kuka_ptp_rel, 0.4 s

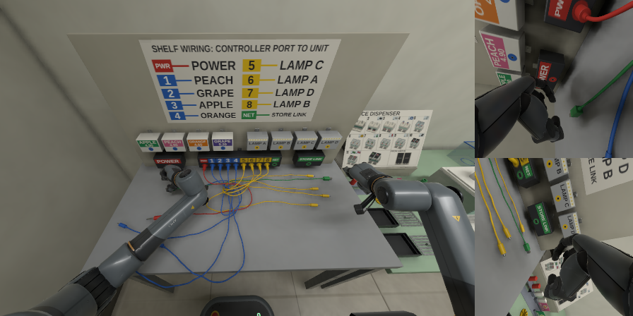R joints -19 37 28 121 -149 57 154, 482 -465 141, 27 -53 -81, 96 22 18, 16, tips 17 24 108, 26 68 109, 6 44 75, -13 40 67. L joints 15 27 -37 96 -31 -93 45, 561 294 57, -3 66 -75, -93 -29 -22, 16, tips 18 -24 108, 26 -69 109, 6 -44 75, -13 -40 67. Torso joints 703. Base. Camera 132 -2 621, 71 -2 -70, -3 -100 0

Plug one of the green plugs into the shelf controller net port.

R: PTP_REL {A1 -0.06, A2 0.03, A3 0.12, A4 0.13, A5 0.09, A6 0.09, A7 0.01}
R: GRIP(16.0)
L: PTP_REL {A1 1.53, A2 -0.94, A3 -6.45, A4 -10.70, A5 -4.88, A6 1.52, A7 5.44}
L: GRIP(16.0)
